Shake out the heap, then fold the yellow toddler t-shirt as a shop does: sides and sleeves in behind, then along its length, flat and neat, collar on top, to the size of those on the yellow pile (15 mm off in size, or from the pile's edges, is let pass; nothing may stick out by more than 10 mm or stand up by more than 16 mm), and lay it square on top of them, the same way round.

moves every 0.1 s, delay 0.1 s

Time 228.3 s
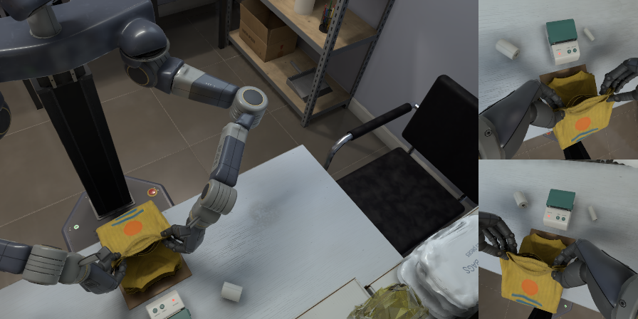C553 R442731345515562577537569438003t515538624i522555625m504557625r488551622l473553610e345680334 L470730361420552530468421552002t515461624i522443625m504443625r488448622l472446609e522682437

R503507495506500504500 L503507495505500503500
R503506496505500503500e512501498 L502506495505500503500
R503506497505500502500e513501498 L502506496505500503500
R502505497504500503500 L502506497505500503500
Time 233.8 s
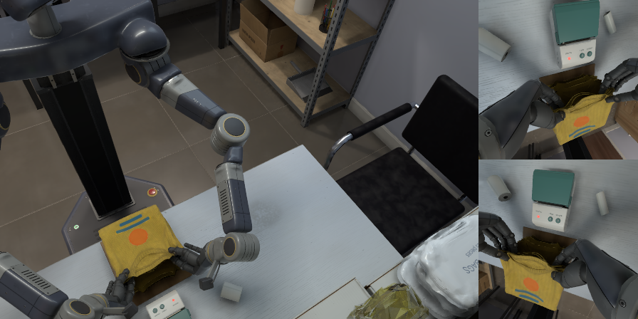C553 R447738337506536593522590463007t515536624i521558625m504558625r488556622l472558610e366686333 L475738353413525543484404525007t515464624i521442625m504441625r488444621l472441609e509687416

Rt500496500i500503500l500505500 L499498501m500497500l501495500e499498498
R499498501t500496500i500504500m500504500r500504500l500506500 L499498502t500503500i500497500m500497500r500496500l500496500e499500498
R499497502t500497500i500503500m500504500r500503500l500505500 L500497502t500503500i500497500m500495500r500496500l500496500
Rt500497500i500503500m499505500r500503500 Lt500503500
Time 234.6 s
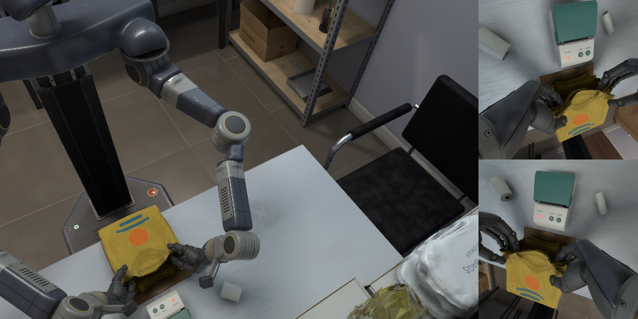C553 R447737337506537593522590462024t515527624i521567625m504567625r488567622l472569609e366685333 L475737353413525543484405525024t515473624i521433625m504433625r488433621l473431609e510685417

R499498501t500496500i500504500m500503500r500503500l500503500 L499497502t500504500i500496500m500495500r500496500l500497500
R499497501r500503500 Li500498500
Rm500502500 L499498501
Lm500499500
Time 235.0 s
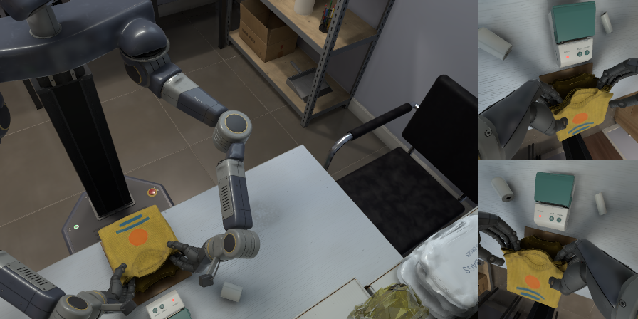C553 R446736337507538592522590462033t515523624i521571625m504571625r488571622l472573609e365685333 L475736353413526542485405526034t515477624i521429625m504428625r488428621l472427609e510685417

Rm500500501
Rm500499500
Lm499500500
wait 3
R499498500 L501498501499500499500m500501500
R498498499 L503498501
R497498497 L505498501m501501500
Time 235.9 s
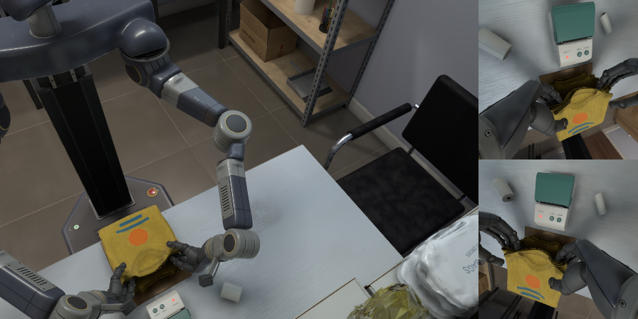C553 R446736337507538592523590462034t515522624i521572625m504571625r488572622l472574609e365684333 L475735353413526542484405526035t514478624i521429625m503428625r488428622l472426609e511685417

R497498495 L506498500
R497498494499500499500 L506498500499500499500
R497499495e501495499 L506499500
R497499494499500499500e502495499 L507499500499500500500
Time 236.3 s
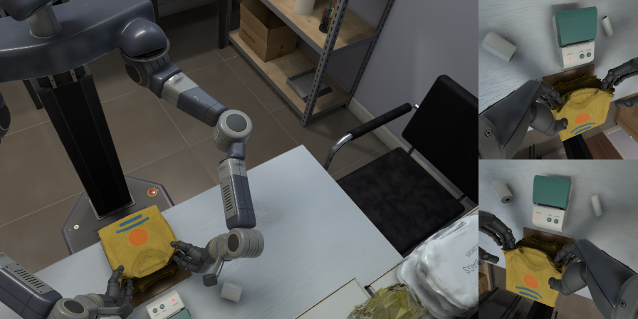C553 R445735335507538592523590462034t515522624i521572625m504571625r488572622l472574609e364684333 L477735353413527542484405527034t514478624i521429625m504429625r488428622l472426609e511684417

R497499493 L507499500499500500500
R497499493499500500500 L508499500499500499500
R496499493498500500500 L508499500499500499500
R496499494 L507499500
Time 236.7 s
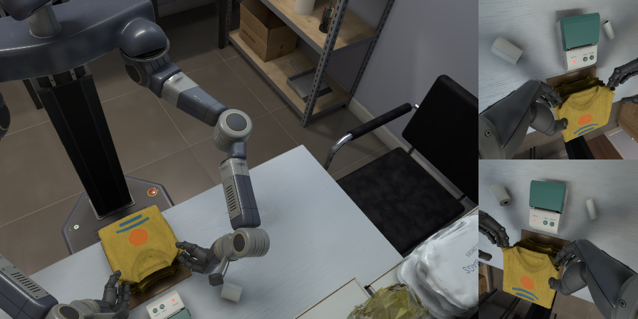C553 R444735332507539592524589460034t515522624i521572625m504571625r488572622l472574609e364682332 L481735352414529541482406528034t515478624i521429625m504429625r488428622l472426609e510683417

R497499494499500499500 L507499500499500499500
R498499495 L506499500
R497499495499500499500 L506499501499500500500
R498500496 L504499501499500500500
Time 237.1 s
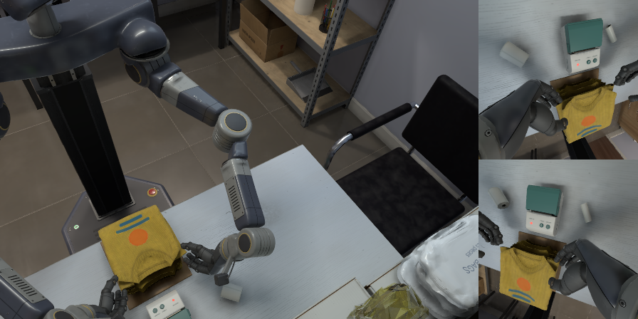C553 R443735329507541591524588459034t515522624i521572625m504571625r488572622l472574609e364682332 L484735352414530541482406530034t515478624i521429625m504429625r488428622l472426609e510683416

R498500497 L503500500
L502500500
L500499501
hold
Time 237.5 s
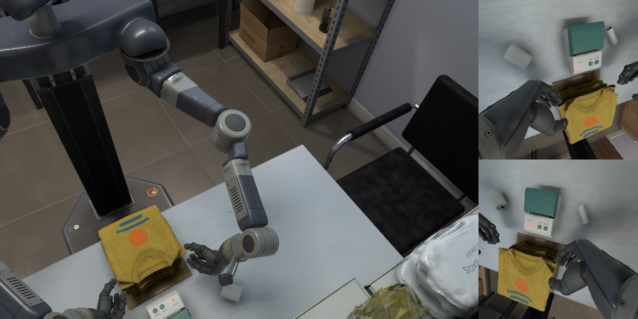C553 R442735327507541591525587458034t515522624i521572625m504571625r488572622l472574609e364682332 L486735351414530541482406530034t515478624i521429625m504429625r488428622l472426609e510683415

hold
R499499502499502501500m500501500l500501500 L499499502500498498500m500499500l500499500
R499499502498504502500t500499500i500501500r500501500l500502500 L499499503500496497500t500501500i500499500r500499500
R499499502498505502500m500501500 L499499504501495497500l500499500
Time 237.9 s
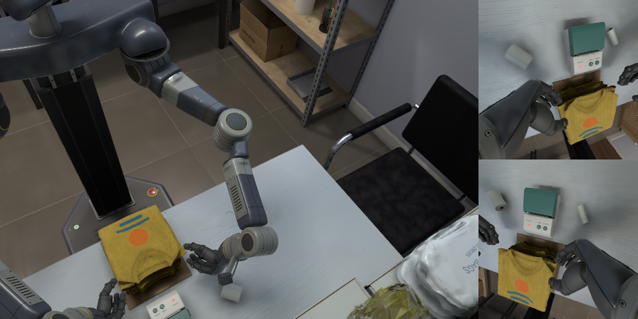C553 R442735327509542590523587457034t515522624i521572625m504572625r488572622l472574609e364682332 L486735352414532539479407530034t515478624i521429625m504428625r488428622l472426609e510683416

R499499503498506503500t500498500i500501500m500501500r500501500 L498499504501494496500i500498500m500499500r500499500l500498500
R498499503498507503500i500501500m500501500r500501500 L498499503501493496500t501501500m500499500r500499500
R498499503498508503500i500502500m500502500r500502500l500501500 L499499503501493495500t501502500i500498500m500498500r500498500l500498500
R499499503497508504500 L498499504502493495500i500499500e506495508
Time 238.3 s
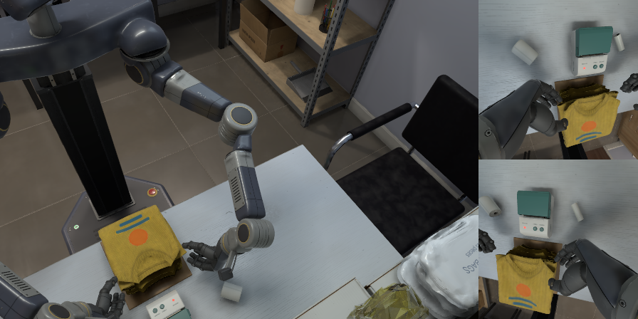C553 R442735328516545588515587452037t514520624i521573625m504573625r487574622l472575609e360681332 L486735352412536532471408526037t515479624i521427625m504427625r488426622l472424609e514682421

R499499503497508504500t501498500i500502500m500502500r500502500l500502500 L498499504502492495500t500502500i500499500m500498500r500498500l500499500e506495509
R498499503497509504500 L498499504501491494500i500499500r500499500l500499500e507495510
R498499503497510504500t500498500i500502500m500502500r500502500l500502500 L498499504501490494500t500502500i500498500m500498500r500498500l500498500
R499498504497510505500i500501500r500501500e496490499 L498499504502490494500r500499500
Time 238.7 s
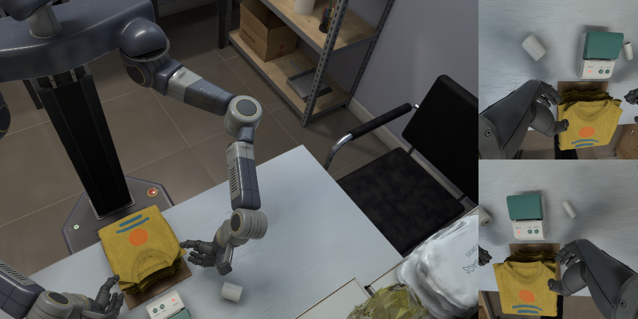C553 R442735328524551583503585447041t515519624i521575625m504575625r487576622l472577609e357680332 L485735353412543521460410519041t515481624i521425625m504425625r488424622l472423609e517680426

R499498504496511505500t500498500i500502500m500502500r500502500l500502500 L497499504502490493500t500502500i500498500m500498500r500498500l500498500
R499499504496511505500t500498500 L497499504502489493500
R498499504497511505500t500497500i500502500m500502500r500502500l500503500 L497499505502489493500t500502500i500498500m500498500r500498500l500498500
R498499504497511505500 L497498504502489493500t500502500
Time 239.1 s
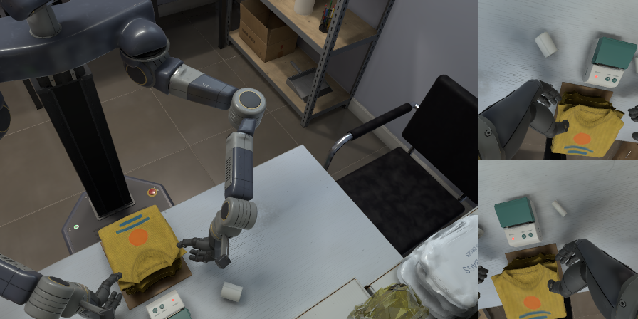C553 R442735329534557575487582444045t515517624i521577625m504577625r487578622l472579609e354676332 L484735354415552508449414509045t515483624i521423625m504423625r487422622l472420609e520678431

R499499504496511505500t500498500i500502500m500502500r500502500l501502500 L497499504502489493500t500503500i500498500m500498500r500498500l500498500
R499499504496512505500 L497499504502489493500
R499499504496512505500t500498500i500502500m500502500r500502500l500502500 L497499504502489493500t500502500i500498500m500498500r500498500l500498500e502490503
R499499505496511505500 L497499505502489493500i500498500r500498500e501489500
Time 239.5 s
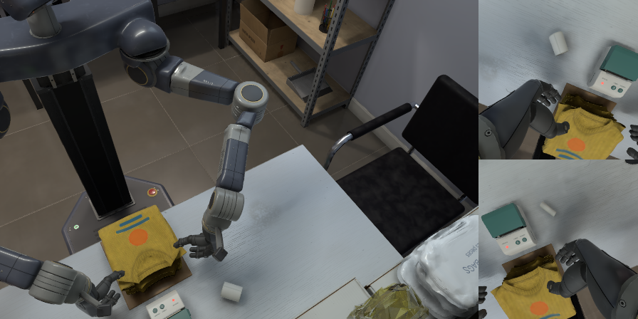C553 R442735330542564565471577443050t515515624i521579625m504579625r487580622l473582609e352672332 L483735355421561496440420497050t515486624i521421625m504421625r487420622l472418609e522675434

R499499505497511505500t500497500i500502500m500502500r500502500l500502500 L496499504502489493500t500502500i500498500m500498500r500498500l500498500e500489498
R499498504497511505500 L497499504502489493500i500498500r500498500
R499499504496511505500t500498500i500502500m500502500r500502500l500502500e508489499 L497499504502490494500t500502500i500498500m500498500r500498500l500498500
R500499504496510505500e508488499 L497498503502490494500e500495498
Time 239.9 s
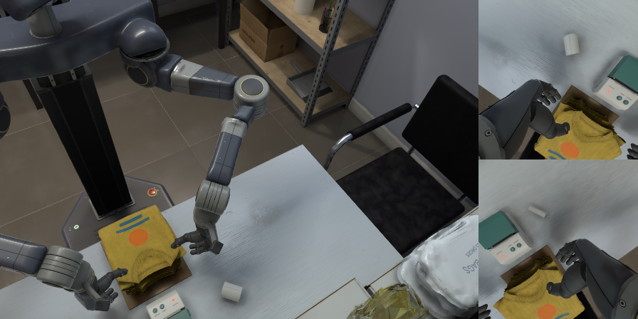C553 R442735331547571553455571445054t515512624i521581625m504582625r487582622l472584609e353668331 L482735356429569485433428483054t515488624i521419625m504419625r487418621l472416609e522669434

R500499504497510505500t500498500i500502500m500502500r500502500l500501500e508491500 L496499503502490494500t500502500i500498500m500498500r500498500l500498500e499493495
R499499504498509505500 L496499503502491494500e498490495
R499498503497509504500i500502500m500502500r500502500l500501500 L497498503501492494500t500502500i500498500m500498500r500498500l500498500
R499499503497508503500 L497499503501492495500r500499500
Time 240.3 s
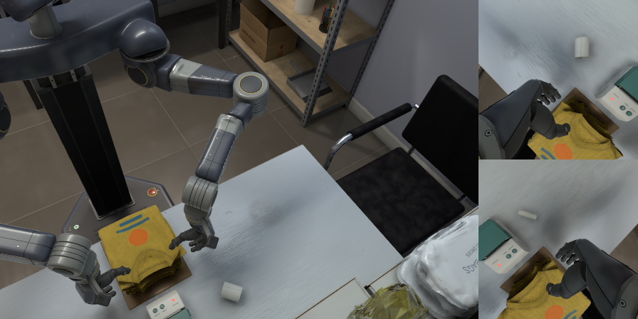C553 R442735332548576543442564450058t515510624i521583625m504584625r487584622l472586609e357663331 L481735357438576477430434471058t515490624i521417625m504417625r487416621l472414609e522666433

R499500504498507503500t500499500l500501500 L497500503501493495500t500502500r500499500
R500499503498507503500i500501500r500501500 L498499502501493495500m500499500
R500499503498507503500t500498500i500501500m500501500r500501500l500501500 L498499502502494496500i500499500m500499500r500499500l501499500
R500500503498506503500 L498499503501495497500
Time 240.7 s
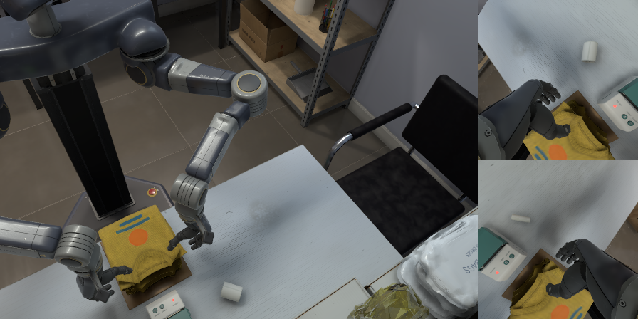C553 R442735333549580534434560455060t514509624i521585625m504585625r487585622l472587609e359661331 L481735358447580472429440462061t515491624i521416625m504415625r487415621l472412609e521663431

R500500502498504502500 L498500502501496497500
R499499502499502501500 L499500501501497498500
R499499501 L499499501
hold
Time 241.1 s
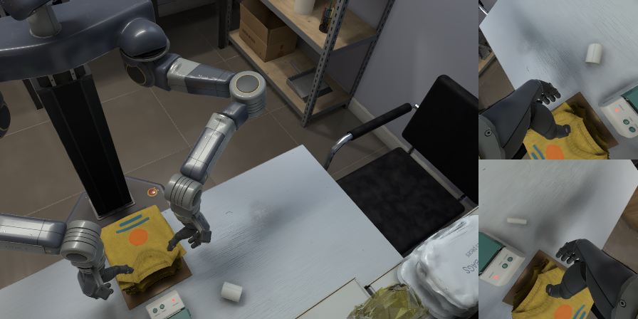C553 R442735334549582530430557457062t514508624i521585625m504585625r487586622l472588609e361660331 L480736358452582471429443457062t515492624i521415625m504415625r487414621l473411609e520662429

hold
R500500501 L499501500
R500501501 L498502500
R501502501 L497503500499500501500
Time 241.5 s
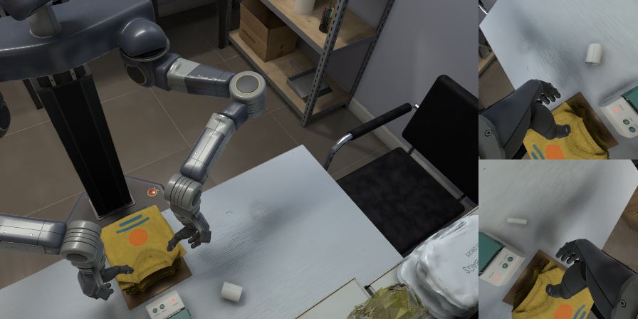C553 R442736334549582530430557457062t514508624i521585625m504585625r487586622l472588609e361660331 L480736358451582471429443457062t515492624i521415625m504415625r487414621l473412609e520662429

R501503501 L497503500
R501503502 L497503500
R502502502 L496502500
R502502502 L496501499
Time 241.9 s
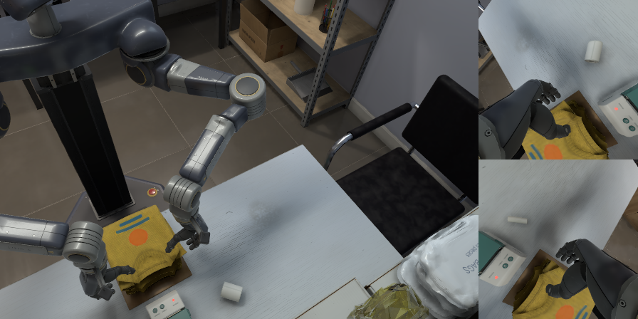C553 R443737334549582530430557457062t514508624i521585625m504585625r487586622l472588609e362661331 L479737357451582470430442458062t515492624i521415625m504415625r487414621l473412609e520663428

R502501502 L495501499
R503500503 L495500499
R503500503 L495499498
R503499503 L495499498e498498496
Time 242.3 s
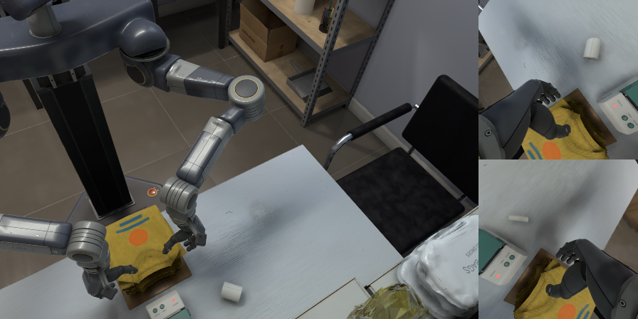C553 R444737334549582530430557457062t514508624i521585625m504585625r487586622l472588609e364662331 L477738357451582470430442458062t515492624i521415625m504415625r487414621l473412609e519664427

R503499503 L494500498e498498496
R503500503 L494500498
R502500503 L495499498
R502499502 L495499499
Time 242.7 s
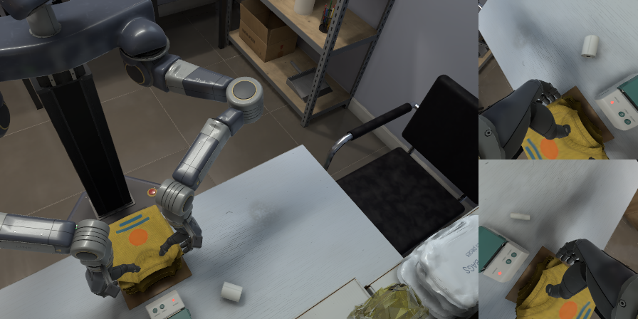C553 R446738335549582530430557457062t514508624i521585625m504585625r487586622l472588609e365662331 L475738355451582470430442458062t515492624i521415625m504415625r487414621l473412609e518663425

R502499502 L495499499
R502499502 L496499499
R502499502 L497500499
L498500500
